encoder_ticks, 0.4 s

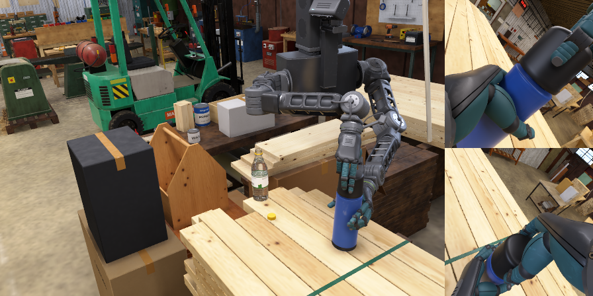R joints 98 29 -91 71 60 -88 79, 705 -222 1507, -2 0 -100, 79 -61 -1, 69, tips 16 4 125, 23 91 128, 6 84 126, -10 43 56. L joints 58 -10 -64 42 -146 6 -85, 703 -245 1398, 13 -96 -23, -99 -13 0, 86, tips 15 0 124, 23 -108 123, 4 -94 125, -12 -94 122. Torso joints 759. Base. Camera 1625 -766 2090, -90 17 -40, 22 97 -8
3159,2381,1013,2857,2726,1042,2942,69,16,4,125,23,91,128,6,84,126,-10,43,56,2710,1939,1324,2526,388,2116,1075,86,15,0,124,23,-108,123,4,-94,125,-12,-94,122,759,0,0,2048

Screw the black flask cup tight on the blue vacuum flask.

3159,2382,1014,2857,2725,1043,2944,54,17,35,123,23,86,129,6,65,122,-10,43,56,2710,1937,1326,2524,386,2117,1075,77,15,-5,124,21,-101,125,4,-89,125,-12,-90,122,759,0,0,2048
